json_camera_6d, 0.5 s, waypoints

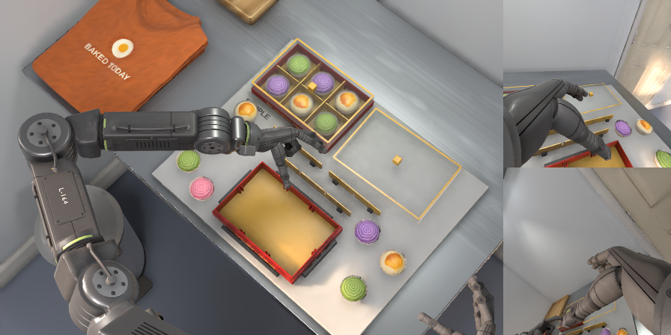R 310 209 1198, -55 -74 39, 83 -54 13, 81, tips 13 -10 103, 18 89 104, 3 90 105, -11 90 102, -24 88 86. L 101 -3 1472, 57 73 37, -69 68 -25, 81, tips 13 11 103, 20 -89 104, 6 -89 105, -8 -34 55, -18 -33 50. Camera 2333, -5 -40 -92
{"right": {"position": [0.310, 0.209, 1.198], "rotation": [-0.109, -0.395, -0.912, 0.831, -0.540, 0.134], "gripper": 0.081, "thumb": [0.013, -0.010, 0.103], "index": [0.018, 0.089, 0.104], "middle": [0.003, 0.090, 0.105], "ring": [-0.011, 0.090, 0.102], "little": [-0.024, 0.088, 0.086]}, "left": {"position": [0.101, -0.003, 1.472], "rotation": [0.436, 0.112, -0.893, -0.692, 0.676, -0.254], "gripper": 0.081, "thumb": [0.013, 0.011, 0.103], "index": [0.020, -0.089, 0.104], "middle": [0.006, -0.089, 0.105], "ring": [-0.008, -0.034, 0.055], "little": [-0.018, -0.033, 0.050]}}

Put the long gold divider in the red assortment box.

{"right": {"position": [0.311, 0.209, 1.198], "rotation": [-0.109, -0.394, -0.913, 0.831, -0.540, 0.134], "gripper": 0.081, "thumb": [0.013, -0.010, 0.103], "index": [0.018, 0.089, 0.104], "middle": [0.003, 0.090, 0.105], "ring": [-0.011, 0.090, 0.102], "little": [-0.024, 0.088, 0.086]}, "left": {"position": [0.096, -0.007, 1.476], "rotation": [0.449, 0.114, -0.886, -0.683, 0.683, -0.258], "gripper": 0.081, "thumb": [0.013, 0.010, 0.103], "index": [0.019, -0.089, 0.104], "middle": [0.006, -0.089, 0.105], "ring": [-0.008, -0.034, 0.056], "little": [-0.018, -0.032, 0.051]}}
